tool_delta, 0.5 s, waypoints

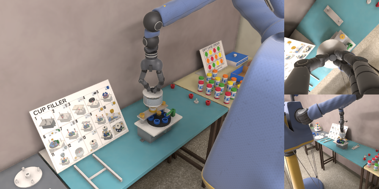R 44 669 1170, 3 100 3, 99 -2 -14, 12, tips 0 -18 176, 15 17 178, -15 15 178. Base. Camera 961, -1 52 86, 100 1 0

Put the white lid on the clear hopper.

R500500513499501500489t500517492i500485494m500486494 B500500500
